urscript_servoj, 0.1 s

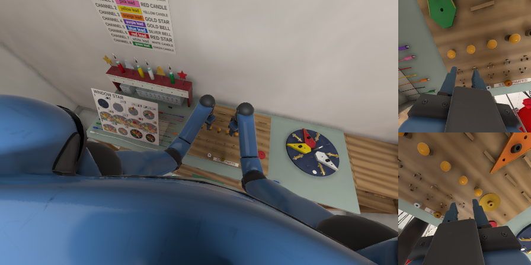R joints -17 17 88 0 -105 -32, 519 -85 117, 0 0 -100, 75 -66 0, 38. L joints -15 17 88 0 -105 -9, 517 95 116, -1 0 -100, -42 -91 0, 38. Torso joints 766. Base. Camera 90 18 871, 44 12 -89, 27 -96 0
servoj([-0.2883, 0.2957, 1.5379, 0.0020, -1.8316, -0.5573]) # right
rq_move(152) # right
servoj([-0.2699, 0.2901, 1.5430, 0.0008, -1.8393, -0.1627]) # left
rq_move(151) # left
set_torso([0.766])
set_base([0.000, 0.000, 0.0000])

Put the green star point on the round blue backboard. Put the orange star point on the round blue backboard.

servoj([-0.2904, 0.2982, 1.5526, 0.0015, -1.8485, -0.5555]) # right
servoj([-0.2681, 0.2915, 1.5586, 0.0013, -1.8565, -0.1642]) # left
set_torso([0.744])
set_base([0.000, 0.000, -0.0003])
